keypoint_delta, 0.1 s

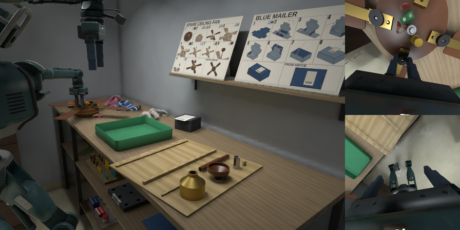R -236 53 782, 0 100 0, 9 0 -100, 110. L -624 382 1630, 0 100 0, 99 0 -15, 24. Base. Camera 477, 0 26 96, 100 -1 0

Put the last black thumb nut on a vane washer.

R500500500 L500501501476500503523500497 B500500500
